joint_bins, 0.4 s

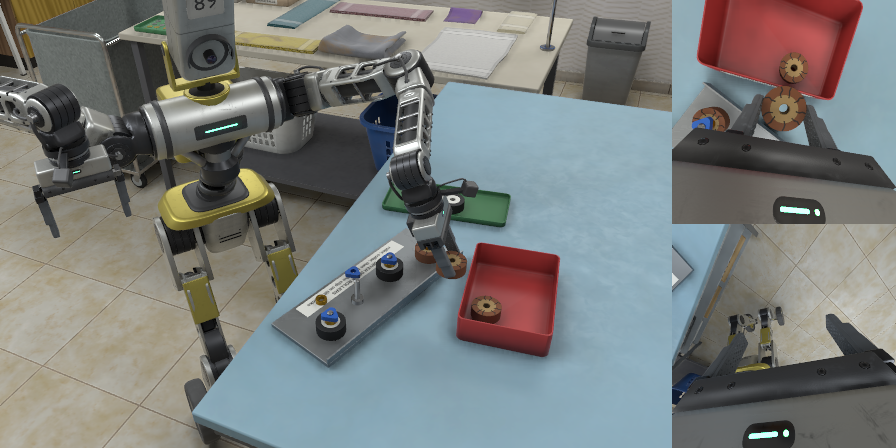R joints -7 129 29 107 132 -94 31, 345 -312 281, 0 0 -100, 0 -100 0, 110. L joints 115 32 -124 77 -89 75 -91, 589 278 118, 27 29 -92, 73 -68 0, 56. Torso joints 375. Base. Camera 1339 -310 891, -73 34 -59, 45 89 -5

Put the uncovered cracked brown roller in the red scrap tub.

128 128 128 128 128 128 128 255 106 129 135 55 135 117 57 107 128 128 128 128
